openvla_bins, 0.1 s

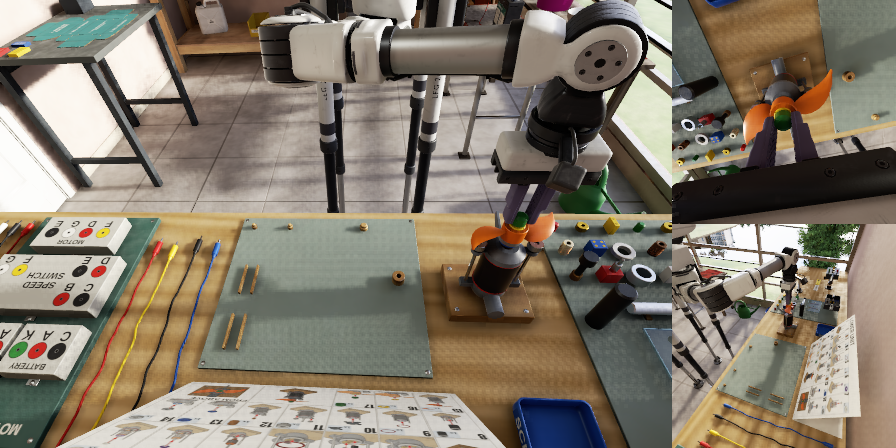R 261 -15 492, 6 68 73, -99 -3 11, 19. Base. Camera 582, -6 -67 -74

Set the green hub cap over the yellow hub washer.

128 128 128 128 128 128 21 128 128 128
